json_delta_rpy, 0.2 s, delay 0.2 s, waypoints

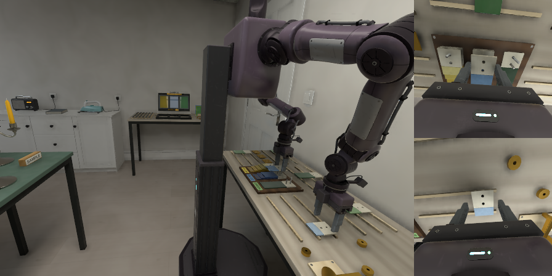R 235 -362 48, 0 0 -100, 1 -100 0, 69. L 272 8 71, 0 0 -100, 0 -100 0, 55. Base. Camera -266 -824 478, 16 95 -28, 99 -15 4

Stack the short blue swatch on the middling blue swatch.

{"right": {"position": {"x": -0.5, "y": 0.0, "z": -23.9}, "rotation": {"roll": -0.3, "pitch": 0.1, "yaw": 0.3}}, "left": {"position": {"x": 0.2, "y": 0.0, "z": -9.5}, "rotation": {"roll": 0.0, "pitch": -0.3, "yaw": 0.4}, "grip": 0.41}, "base": {"forward": -0.2, "left": 0.0, "turn_left": 0.1}}
